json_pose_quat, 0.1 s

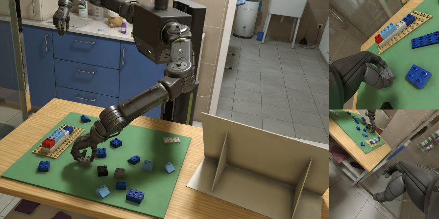R 439 -241 267, 0 0 -100, 61 79 0, 53, tips 13 6 104, 20 72 106, 6 72 105, -8 34 55, -18 33 50. L 573 457 30, 0 0 -100, -82 58 0, 26, tips 13 -19 104, 20 -58 105, 6 -58 105, -8 -34 54, -17 -33 49. Base. Camera 863 1365 742, -48 -74 -47, -86 50 9
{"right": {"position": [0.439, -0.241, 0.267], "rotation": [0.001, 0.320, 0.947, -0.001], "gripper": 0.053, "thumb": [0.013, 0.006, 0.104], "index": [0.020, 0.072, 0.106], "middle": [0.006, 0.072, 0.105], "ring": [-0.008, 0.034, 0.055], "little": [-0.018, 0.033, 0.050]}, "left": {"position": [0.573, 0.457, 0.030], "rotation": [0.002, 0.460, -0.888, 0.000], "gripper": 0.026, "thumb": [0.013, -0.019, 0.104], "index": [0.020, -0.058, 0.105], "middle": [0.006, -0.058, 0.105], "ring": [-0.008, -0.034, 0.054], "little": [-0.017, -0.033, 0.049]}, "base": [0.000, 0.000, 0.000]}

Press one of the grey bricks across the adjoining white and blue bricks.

{"right": {"rotation": [0.000, 0.320, 0.947, 0.000], "little": [-0.017, 0.033, 0.050]}, "left": {"position": [0.575, 0.449, 0.052], "rotation": [0.002, 0.452, -0.892, 0.000], "gripper": 0.011, "thumb": [0.015, -0.042, 0.098], "index": [0.019, -0.045, 0.102], "middle": [0.004, -0.046, 0.101], "ring": [-0.008, -0.034, 0.053], "little": [-0.017, -0.033, 0.047]}}
